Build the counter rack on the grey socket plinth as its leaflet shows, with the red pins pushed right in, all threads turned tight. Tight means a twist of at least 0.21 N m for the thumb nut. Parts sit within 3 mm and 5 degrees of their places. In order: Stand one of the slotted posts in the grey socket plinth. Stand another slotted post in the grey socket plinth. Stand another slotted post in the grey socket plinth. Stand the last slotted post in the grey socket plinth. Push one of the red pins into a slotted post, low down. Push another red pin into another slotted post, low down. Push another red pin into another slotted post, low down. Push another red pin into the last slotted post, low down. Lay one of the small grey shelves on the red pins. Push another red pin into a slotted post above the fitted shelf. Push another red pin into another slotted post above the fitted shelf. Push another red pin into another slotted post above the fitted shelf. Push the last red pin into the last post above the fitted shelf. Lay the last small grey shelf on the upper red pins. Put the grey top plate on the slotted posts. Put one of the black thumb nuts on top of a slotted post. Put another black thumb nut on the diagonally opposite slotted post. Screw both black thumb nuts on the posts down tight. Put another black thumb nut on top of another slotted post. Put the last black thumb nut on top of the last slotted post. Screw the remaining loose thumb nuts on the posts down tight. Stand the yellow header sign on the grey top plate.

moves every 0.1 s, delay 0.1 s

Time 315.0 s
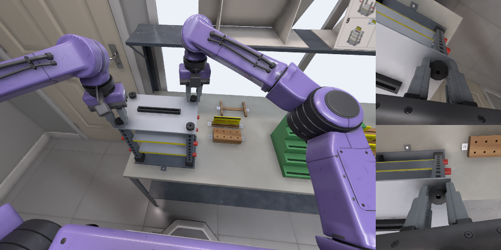C551 R501596354499600500600501504025e562557299 L440596327500600501402500480027e375548275 E506552

R500500500500512500500 L500499500500512500500
R500500500500533500500 L500499500500533500500e498509504
R500500500500553500500 L500499500500553500500
R500500500500564500500e500481494 L500499500500564500500
R500500500500568500500 L500499500500568500500
R500500500500569500500 L500499500499569500500
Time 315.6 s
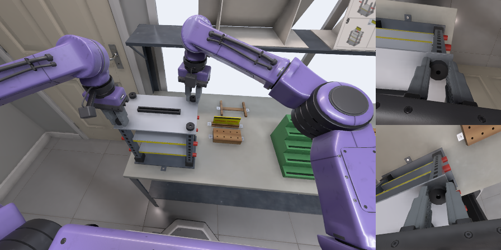C551 R501596354499600500591500458025e562553298 L440596327500600501404500527027e375551276 E506552

R500500500499569500500e495482493 L500499500500569500500e499511505
R500500500499569500500 L500499500500569500500
R500500500499569500500 L501499500500569500500
R500500500499569499500e492483492 L501499500500569501500e500511505
R500500500499569499500 L501499500500569501500
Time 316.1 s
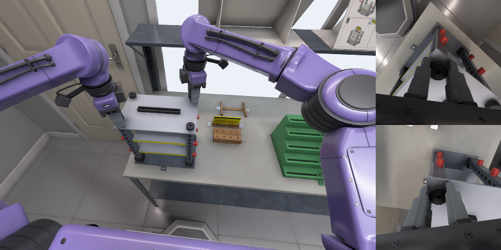C551 R501596354499600500516500401025e560545295 L440596327500600500469500595027e374555277 E506552

R500500500499569499500 L501499500500569500500
R500500500499569500500e490484491 L501499500500569500500
R500500500500569500500 L500499500500569500500
R500500500499569500500 L500499500500569500500
R500500500499569500500e487487491 L500499500500569500500e500511504
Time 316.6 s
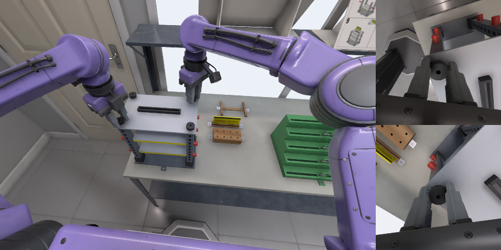C551 R501596354499600500426500433025e557538291 L440596327500600500562500579027e374559279 E506552

R500500500499569500500 L500499500500569500500
R500500500499569500500 L500499500500569500500
R500500500500569500500e485488490 L500499500500569500500
R500500500500569499500 L500499500500569500500
R501500500500569499500 L500499500500570500500e501513505
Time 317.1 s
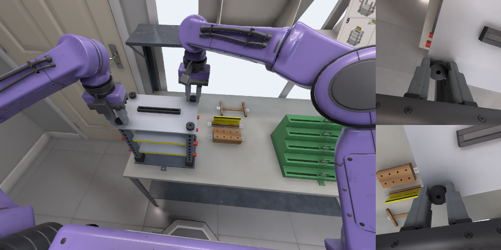C551 R500596354499600500403499524025e550532287 L440596327500600500600500492027e374563281 E506552

R501500500499569500500 L500499499500570500500
R501500500499569500500e484493491 L500499499500569500500
R501500500499569499500 L500499500500569500500
R501500500499569499500 L501499500500569500500
R501500500499569499500e485497493 L501499500500569500500
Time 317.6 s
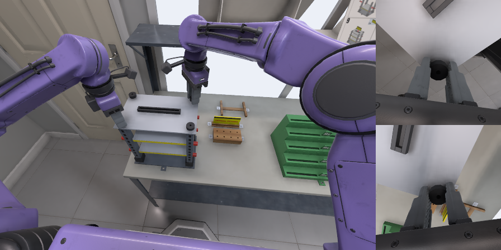C551 R501596354499600500467500594025e544528283 L440596327500600500548500412027e375568283 E506552

R501500499500557499500 L501499500500557500500
R501500499500536499500 L501499500500536500500
hold
L501499500501505500500
hold
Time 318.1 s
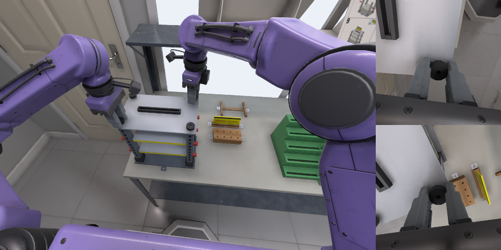C551 R501596354499600500536500593025e539527280 L440596327500600500480500402027e375571284 E506552

hold
hold
R501500500499500500514 L501499500500500500513
hold
hold
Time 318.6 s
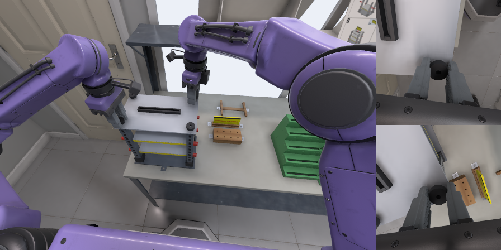C551 R501596354499600500536500593040e539527280 L440596327500600500479500402027e375571284 E506552

R500500500
R499500499500497500500 L499501499500496500500
R499500499501478500500 L499501499500478500500
R500500499501457500500e513502506 L500500499500457500500e499494498
R501500500501440500500 L500499500500440500500
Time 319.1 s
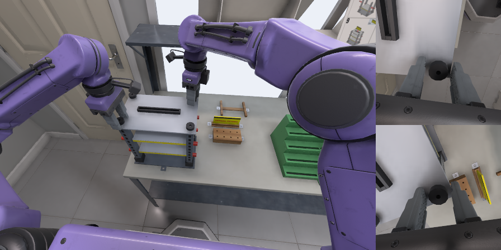C551 R501596354499600500532501595039e539527281 L440596327500600500484500401040e375571283 E506552

R501500500500434500500 L501499500500433500500
R501499501500432500500 L500500501500431500500
R500499500500431500500e518509511 L500500500500431500500
R500499500500431501500 L500500500500431500500
R500500500500431501500 L500499500500431500500e499492497
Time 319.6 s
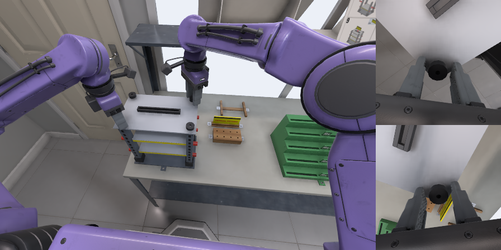C551 R500596354500600500445500583039e546529284 L440596327500600500568500427040e374566282 E506552

R501500500500431501500 L501499500500431500500
R500500500501431500500 L500500500500432500500
R500500500501431500500e515513510 L500500500501432500500
R500500500501432500500 L500500499501432500500
R500500500500432500500 L500499499500431500500
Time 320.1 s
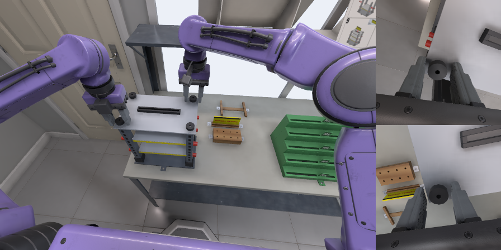C551 R500596354500600500400500500039e553534288 L440596327500600500599500515040e374562280 E506552

R501500500500432500500e513517511 L500499500500431500500e500492497
R500500500500431500500 L500500500500431500500
R500500500500431501500 L500500500500431500500
R500500500500431500500e510518508 L500500500500431500500
R500500500501431500500 L500499500500431500500
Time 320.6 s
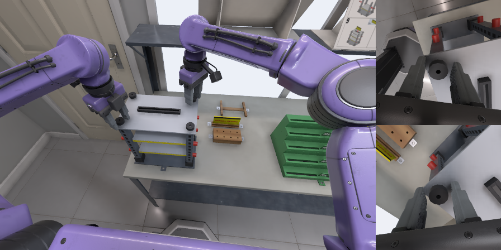C551 R500596354500600500445499417039e558540293 L440596327500600500542500591040e374559279 E506552

R500500500501431500500 L500500500500431500500
R500500500501431500500e507519508 L501500500500431500500e500491496
R500500500500432500500 L500500500500431500500
R500500500500432500500 L500500500500432499500
R500500500500432500500e504520507 L500500500500432500500e501491496
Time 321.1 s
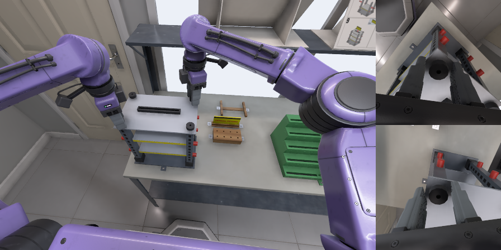C551 R501596354500600500539500408039e561548296 L440596327500600500447500585040e374554277 E506552

R500500499500431500500 L500500499500431500500
R500500499500431501500 L500499499500431500500
R501500500500435501500e502519505 L500499500501435500500
R501500500501453501500 L500499500501453500500
R501500500501474500500
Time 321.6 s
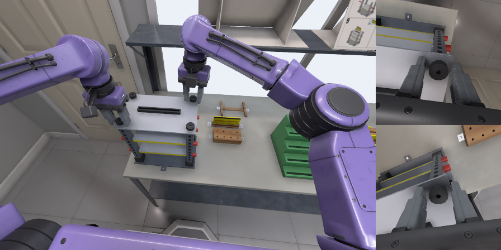C551 R500596354499600499598500480039e562556299 L440596327500600500400500504040e375550275 E506552

hold
R500500500
L500500500
R500500500500501500461 L500500500500500500461
R500500500
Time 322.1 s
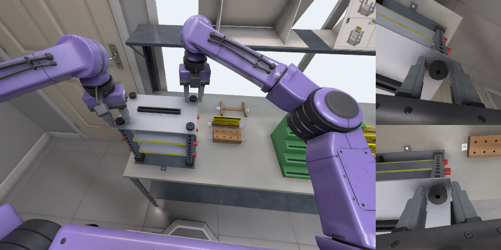C551 R501596354500600500600500503039e563558299 L440596327500600501402500482040e375548275 E506552

hold
hold
R500500500500503500500 L501500500500503500500
R500500500500522500500 L501500500500522500500
R500500500499543500500e499489497 L501500500500543500500e498510504
R500500500499560500500 L500500500499560500500
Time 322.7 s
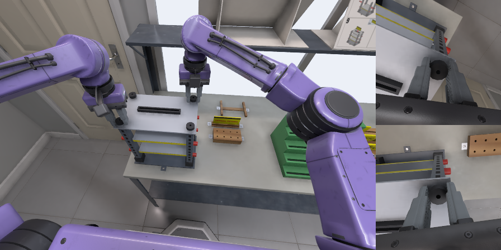C551 R501596354500600500600500497027e563557299 L440596327500600501401500487026e375548275 E506552

R500500500499567500500 L500500500499567500500
R500500500500568500500e498481494 L501500500500569500500e498513506
R500500500500569500500 L501500500500569500500
R500500500500569499500 L501500500500569500500
R500500500499569499500e493483493 L501500500500569500500
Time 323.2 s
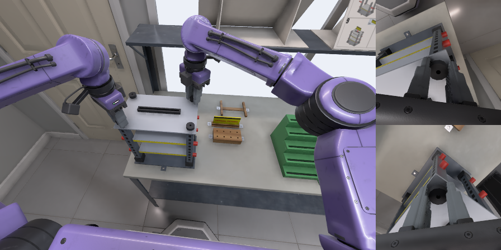C551 R501596354499600500560500420027e562550297 L440596327500600500429500570026e374553277 E506552

R501500500499569500500 L501500500500570500500
R501500500499569500500 L501500500500569500500e499513505
R501500500499569500500 L501500500500569500500
R501500500499569500500e490483491 L501500500500569500500
R501500500499569499500 L501500500500569500500
